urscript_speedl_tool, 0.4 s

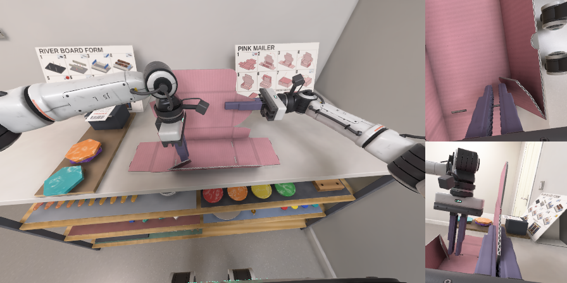R 52 251 415, -100 -1 -6, -6 -2 100, 2. L -96 382 302, 6 100 0, 4 0 -100, 10. Base. Camera 424, 0 72 70, 100 0 0

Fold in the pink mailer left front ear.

speedl(in_tool([0.000, 0.000, 0.000, 0.00, 0.00, 0.00]), a=5) # right
rq_move(255) # right
speedl(in_tool([-0.081, -0.061, -0.140, 0.40, 0.19, 0.06]), a=5) # left
rq_move(234) # left
set_base([0.000, 0.000, 0.000])
